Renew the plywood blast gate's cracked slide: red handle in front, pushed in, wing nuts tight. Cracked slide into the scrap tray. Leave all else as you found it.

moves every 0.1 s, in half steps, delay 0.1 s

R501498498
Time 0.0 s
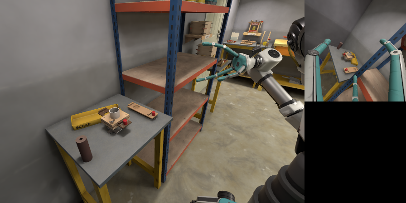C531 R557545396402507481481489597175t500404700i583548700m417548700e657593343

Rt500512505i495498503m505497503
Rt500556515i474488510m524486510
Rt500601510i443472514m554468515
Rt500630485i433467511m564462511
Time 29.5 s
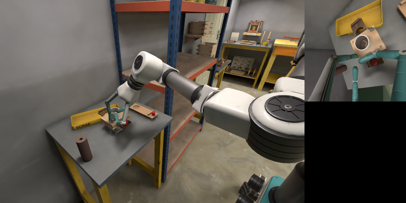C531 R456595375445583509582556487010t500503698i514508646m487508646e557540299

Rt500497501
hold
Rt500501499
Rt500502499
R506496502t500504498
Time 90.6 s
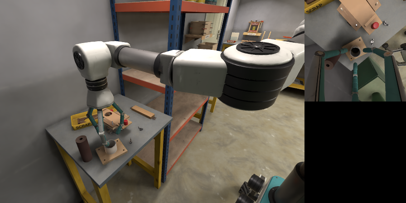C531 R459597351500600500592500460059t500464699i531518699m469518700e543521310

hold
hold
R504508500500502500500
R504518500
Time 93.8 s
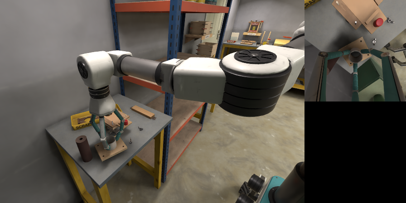C531 R459601351499600500591500458039t500475699i523513699m477513699e543523310

R502396536500492500500
R501420570503486499500
R498452603501478498500
R497474622500474500500
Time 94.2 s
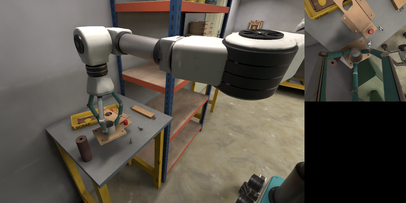C531 R459586357500600500593501463039t500475699i523513699m477513699e542516311

R497488631500472500500
R496494628500472500500
R499498612500476500500
R500502593500480500500
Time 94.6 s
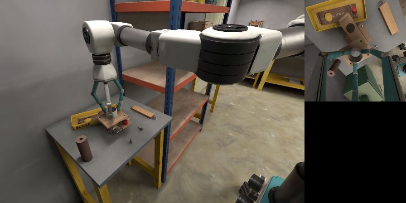C531 R458584379500600500598500478039t500475699i523513699m477513699e534514326

R502508562501486503500
R502514536
R502512516
Rt500514496m522489493
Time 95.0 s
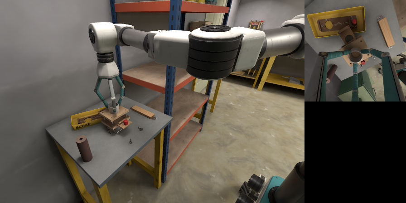C531 R457586387500600500599500484039t500475699i523513699m477513699e533515331

R504500502
R504496500500500500500
Ri478489492
hold
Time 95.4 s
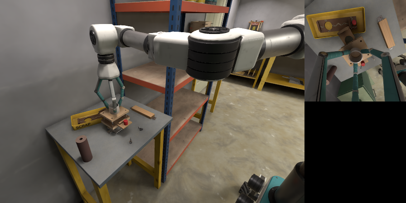C531 R457587388499600500599501484039t500475699i524513699m478514699e533516331

R504496500
R503500499501500498500
R501504498499498497500
R500508500
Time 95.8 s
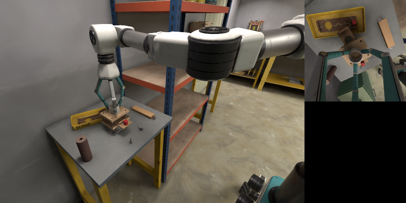C531 R457588388500600500599500484039t500475699i523513699m477514699e533516331

R502510501
R503510499
R503510499
R503510499
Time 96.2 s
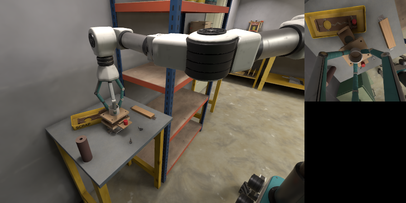C531 R457590388501600500599499485039t500475699i523513699m477514699e533517333

R504510500
R504512500
R504512500
R503510499
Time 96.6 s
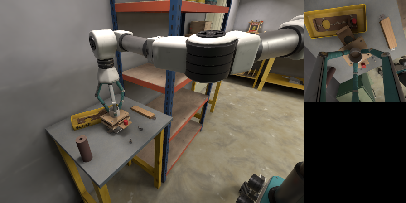C531 R457592388501600500599499485039t500475699i523513699m477514699e533518333

R503508499
hold
hold
hold
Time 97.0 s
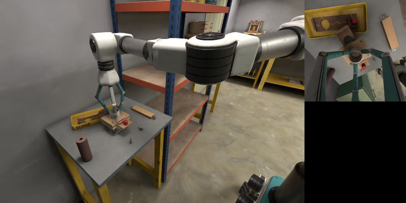C531 R457594387501600500599499485039t500475699i523513699m477514699e533519333

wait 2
R504498502t500507499i488495497m511494497
Rt500501500i500500501m500500501
Rt500499500i501500500m499500500
Rt500498500i501501500m499501500
Ri502501499m499501499
Rt500498500i502501500m498501500
Rt500493500i506503500m494503500
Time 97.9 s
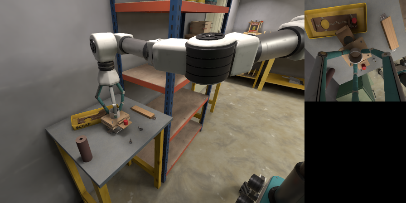C531 R457594388501600500599499485045t500473699i525515699m475515700e533519333

Rt500493500
Rt500494500
hold
R503488499
R503470499
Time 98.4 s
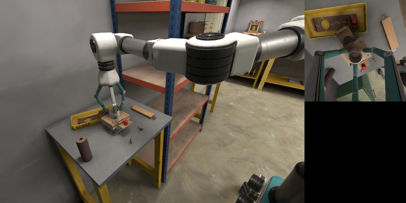C531 R457594388501600500599499485058t500465699i531518699m469518700e533519333

R508452497500494500500t500505500i495497500m505497500
R519436497500484500500t500510500i490495500m510494500
R535440493500466500500t500511500i490494500m511494500
R554456490500444500500t500510500i491495500m509494500
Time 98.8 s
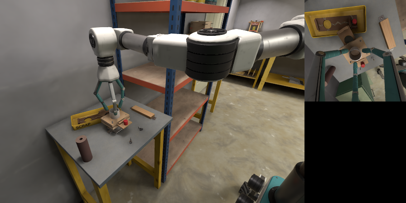C531 R458589388501600500599499488048t500470699i526515699m474516700e533516332

R567476489500428500500t500504499i495497498m506496498
R575490486500420500500t500500501i499499500m501499500
R579496487500416500500t500501500i499499500m502499500
R579496487500414500500t500507498i492495498m509495497
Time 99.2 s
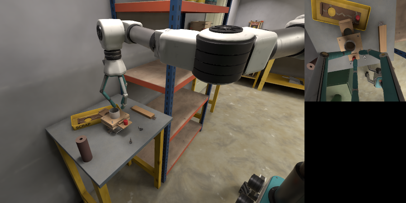C531 R466584386500600500598500521029t500478699i518510698m483510699e536515323

R579496487500412500500t500502500i499500500m501500500e525526456
R579496487500412500500t500502499i497498499m503498499
R574516488500420500500t500498502i504502502m495503502
R565550490500432500500t500499501
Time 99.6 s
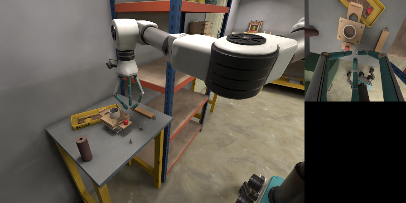C531 R480583384500600500573500568021t500481698i515508698m486508698e542520312

R547582491500450500500
R529602497501470498500
R514598497
R506578500
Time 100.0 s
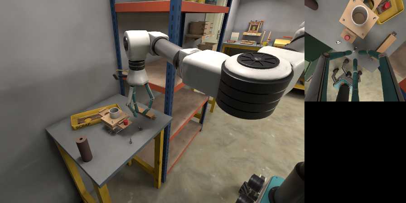C531 R487596383500600500553500585026t500480700i517509699m483510699e545528310

R504552500
hold
hold
R503502499
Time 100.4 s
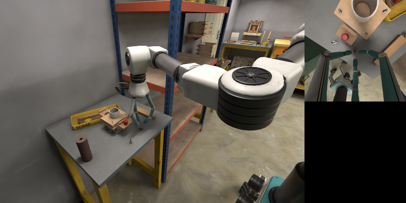C531 R487604383500600500552500585026t500480700i517509699m483510699e546532310

hold
hold
hold
R503510499500502500500
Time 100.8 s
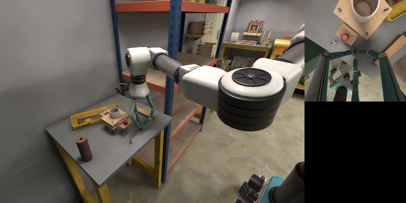C531 R487605383500600500552500585026t500480700i517509699m483510699e546532310

R501522498499504502500
R501534498
R503536499500504500500
R503534499
